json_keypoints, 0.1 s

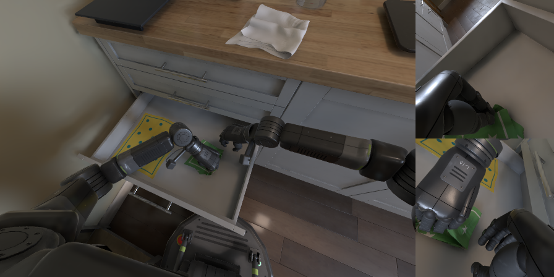R 482 32 572, 0 0 -100, 36 93 0, 26, tips 15 26 124, 21 67 125, 4 67 125, -12 68 121, -28 70 109. L 391 103 508, 0 0 -100, 25 97 0, 0, tips 15 -42 125, 20 -50 125, 3 -49 127, -13 -47 122, -27 -49 110. Base. Head 14 46. Camera 210 20 1154, 44 17 -88, 23 -97 -7
{"right": {"points": [481.3, 31.5, 691.5, 473.2, 10.5, 571.4, 490.0, 53.6, 571.6], "thumb": [15.5, 26.0, 124.0], "index": [20.9, 67.3, 125.3], "middle": [3.9, 67.2, 125.1], "ring": [-12.3, 68.0, 121.1], "little": [-28.0, 70.1, 109.4]}, "left": {"points": [391.3, 103.4, 627.7, 393.7, 113.0, 507.7, 388.7, 93.6, 507.8], "thumb": [14.9, -42.2, 125.4], "index": [20.0, -50.0, 125.4], "middle": [3.3, -49.5, 127.2], "ring": [-12.9, -47.2, 121.9], "little": [-27.2, -49.0, 109.5]}, "base": [0.0, 0.0, 0.000], "head": [0.244, 0.804]}

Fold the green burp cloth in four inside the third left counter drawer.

{"right": {"points": [481.4, 31.4, 691.5, 473.2, 10.1, 571.4, 490.2, 53.7, 571.6], "thumb": [15.4, 25.8, 124.0], "index": [21.0, 67.8, 124.8], "middle": [3.8, 67.1, 125.2], "ring": [-12.9, 67.2, 121.7], "little": [-28.1, 70.1, 109.6]}, "left": {"points": [388.3, 95.2, 630.5, 390.1, 104.8, 510.5, 385.9, 85.2, 510.5], "thumb": [17.2, -62.8, 117.9], "index": [19.4, -38.4, 121.4], "middle": [4.4, -41.7, 123.2], "ring": [-12.9, -47.1, 121.9], "little": [-28.0, -49.7, 109.5]}, "base": [0.0, -0.1, 0.000]}
